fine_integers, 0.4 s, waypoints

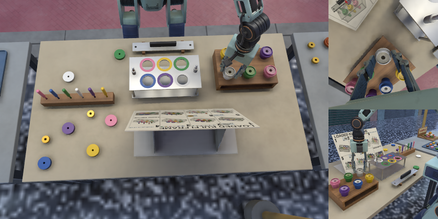R 445 310 110, 0 0 -100, -53 -85 0, 51. Base. Camera 907 18 1022, -32 2 -95, 4 100 1
44489,30966,10984,-30155,8692,-31,5065,0,0,0

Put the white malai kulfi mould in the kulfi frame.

44489,30966,11286,-30161,8693,-23,4212,-7,1,-1
